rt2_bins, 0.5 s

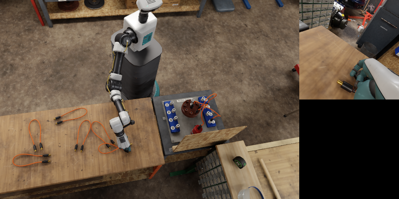R 589 -567 863, 7 18 -98, 93 -36 0, 41, tips 15 7 119, 15 84 118, 6 43 74, -10 40 66, -21 39 60. Base. Camera 902 -834 2387, -29 36 -89, 64 76 10

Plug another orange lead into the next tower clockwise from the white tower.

0 128 127 120 128 126 126 180 128 135 120 129 121 121 128 128 128 128 128 128 128 128 128 128 128 128
